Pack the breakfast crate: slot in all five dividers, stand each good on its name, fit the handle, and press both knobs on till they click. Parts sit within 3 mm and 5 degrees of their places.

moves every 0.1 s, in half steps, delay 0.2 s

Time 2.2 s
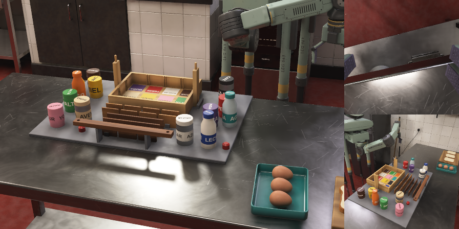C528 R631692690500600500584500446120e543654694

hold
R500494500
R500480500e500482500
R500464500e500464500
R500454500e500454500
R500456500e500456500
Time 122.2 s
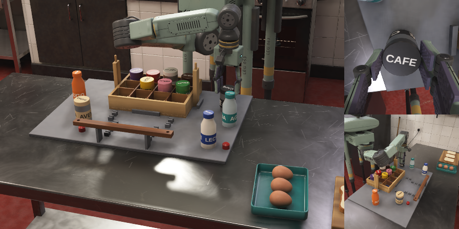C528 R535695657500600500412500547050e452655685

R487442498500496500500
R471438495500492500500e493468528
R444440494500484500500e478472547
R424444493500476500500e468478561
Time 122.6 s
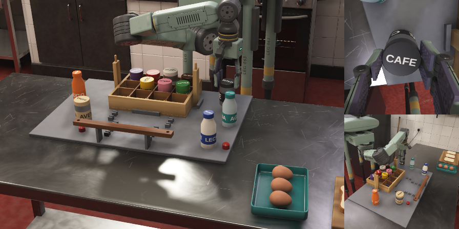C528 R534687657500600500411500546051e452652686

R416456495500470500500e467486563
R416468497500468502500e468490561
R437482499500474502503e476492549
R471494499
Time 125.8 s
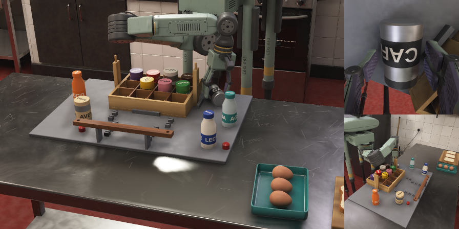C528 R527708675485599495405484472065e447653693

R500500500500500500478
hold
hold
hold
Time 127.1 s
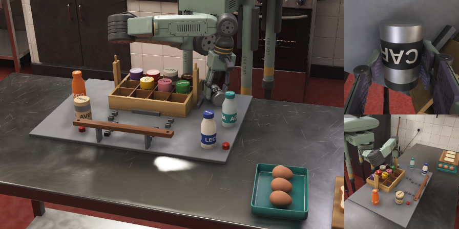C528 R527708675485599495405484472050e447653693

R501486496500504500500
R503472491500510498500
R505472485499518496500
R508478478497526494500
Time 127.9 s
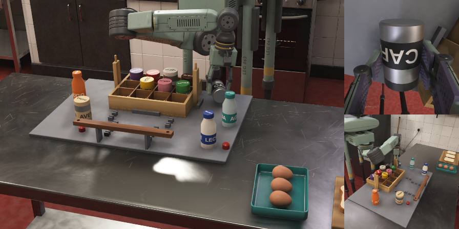C528 R529702670488599497401488494050e448650693

R509498480499536492500
R506500479499536494500
R508502478499536494500
R509502480499536494500e504496497
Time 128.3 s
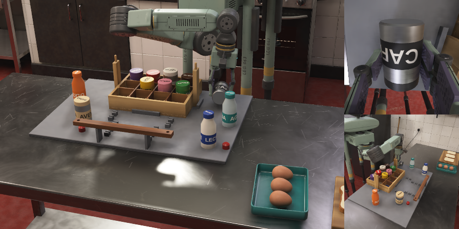C528 R531702666492600498402493521050e449647694

R509502480499536494500e500514488
R508506478499534494500e499528482
R510510478499532494500e501522484
R510512478501532496500
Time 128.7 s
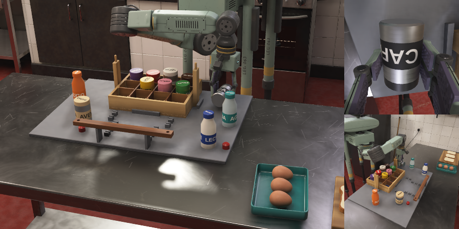C528 R532702661496600500412497546050e450647693

R509516480501528496500
R507520482499520496500
R504518489500512498500
R501514496500506500514
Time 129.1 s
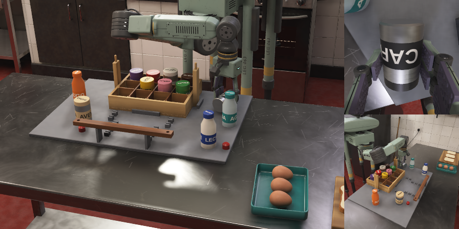C528 R534706657500600501424499565050e451649690

R500508498
R500502500
hold
hold
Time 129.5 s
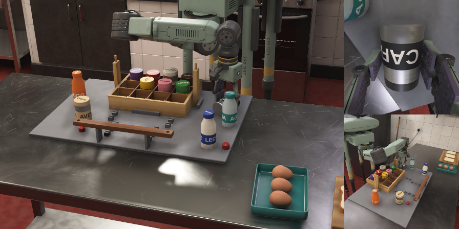C528 R535708655500600501427500568056e451650689

hold
hold
hold
R500500500495500505500
R500502500488500510500e510498490
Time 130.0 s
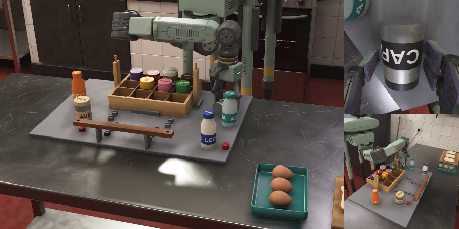C528 R535708656500600501427500568064e451650689

R502502502479500518500e517500479
R502502502476500523500e526484477
R502500502474500525500e534484472
R500500502472500527500e539484469
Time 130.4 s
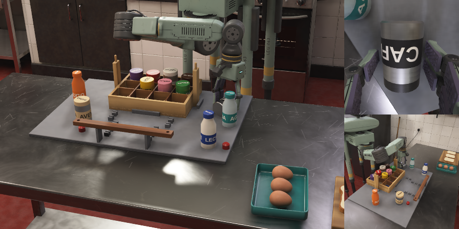C528 R535709656490599489426500568064e453649687

R500502500472500527500
R502500502472502525500
R502500502474500525500e555480466
R500500502474500525500e558494459
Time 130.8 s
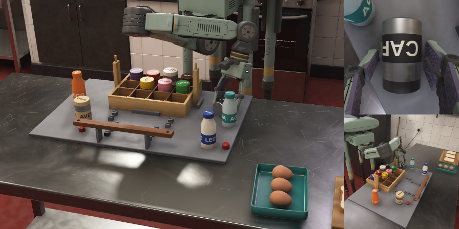C528 R535709656471591470427500568064e462644681

R502502502474500525500
R503500504476500523500
R502498502482500515500
R500498500490500510500
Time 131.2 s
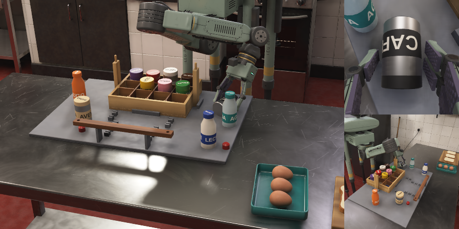C528 R536709656456576452427500568064e474639674

hold
hold
hold
R500500500500500500480
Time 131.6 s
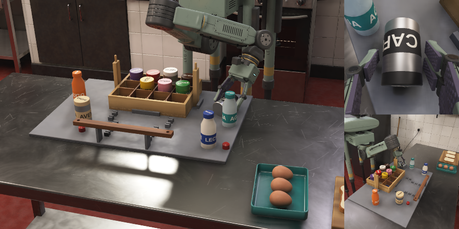C528 R536709657451570447427500568064e482635672

hold
hold
hold
hold
hold
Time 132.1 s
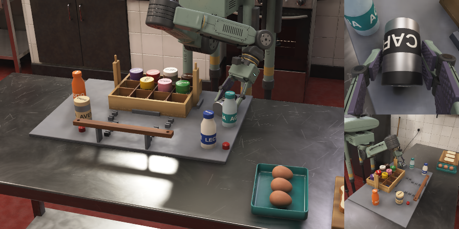C528 R536709657451570447427500568051e482635672

hold
R500502500500500500490
hold
hold
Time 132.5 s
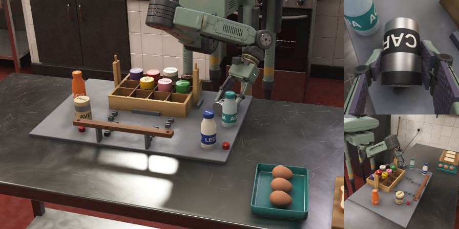C528 R536709657451570447427500568050e482635673

hold
hold
R500490500504498499500
R500478500508496501500
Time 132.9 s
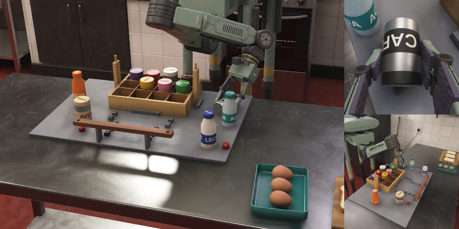C528 R536709657451570447427500568050e482635672

R500476502516490501500
R502482502524482500500
R502488502530480499500
R500490502531480501500
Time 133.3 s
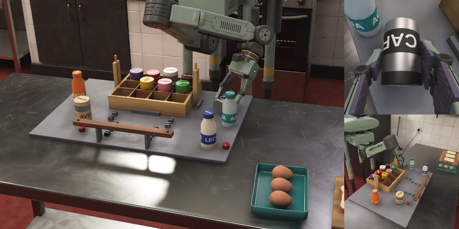C528 R536705657453573450424495565050e479635675

R502490502531478501500e470530501
R502490502530478499500
R500490502530478499500
R501490504531480501500
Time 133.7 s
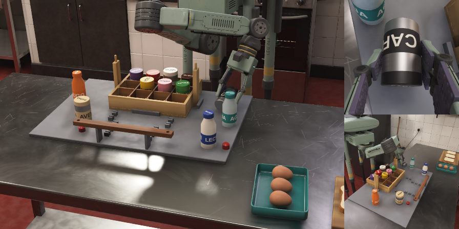C528 R536703657460583461415482549050e471640676

R503492504531480501500
R502494502531480501500
R500492502531478501500e497498505
R503492504530478499500e499490506
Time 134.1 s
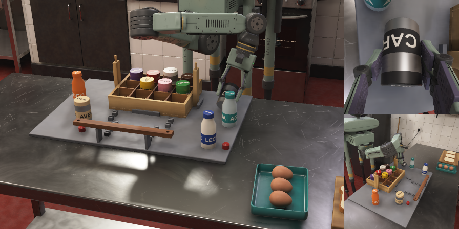C528 R537701658466591476408473530050e467645676

R503492504530480499500e502502498
R500496502531480501500
R500496502531478501500e508510488
R501496504531480501500e510488498
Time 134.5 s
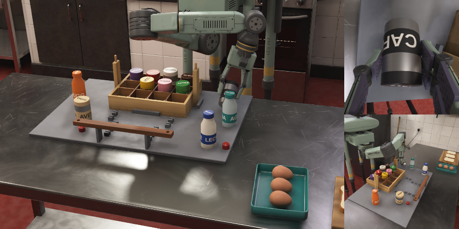C528 R537699658468595493405469508050e467646676

R503496504530480499500
R503498504530478499500
R500500502531478501500e514508485
R500500502531478501500e519490493
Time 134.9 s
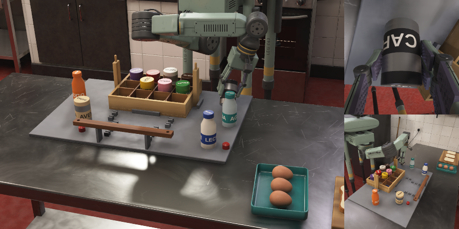C528 R537698659468594510406470486050e469646674

R501498504531480501500
R501500504531480501500e520506484
R500504502530480499500e522494488
R500502502530480499500e524478496
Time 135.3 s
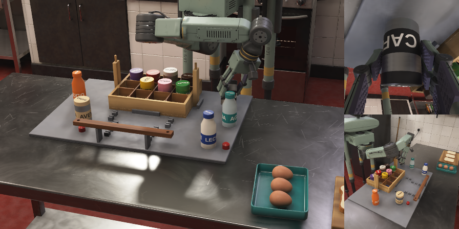C528 R537698660465590526410475464050e473647671

R501502504530478499500e530472497
R500504502528478499500e534472496
R500506502529480501500e538470497
R500504502526482499500e538472497
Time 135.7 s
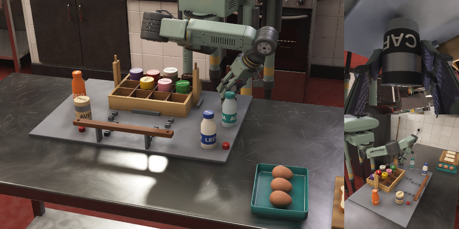C528 R538699660460582541417486446050e478644669

R500502502520486498500e530478499
R500502500512492500500e518484501
R500502500506496501500
hold
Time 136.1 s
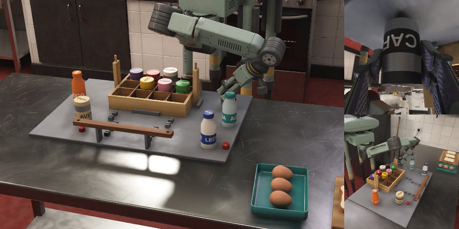C528 R538700661454573550425498434050e486638669

hold
R500508500
R500516502
R500518500
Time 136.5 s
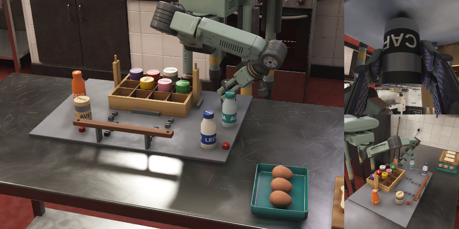C528 R538700661453572551426500432050e487638669

R500514500500500500515
hold
hold
hold
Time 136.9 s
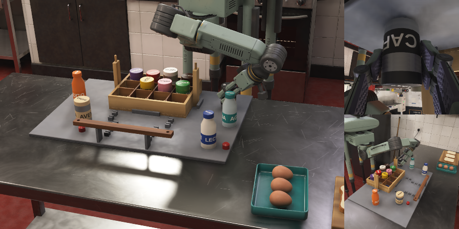C528 R538703661453572551426500432050e487639668

hold
hold
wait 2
R500498500495500495500
R500498500488500490500
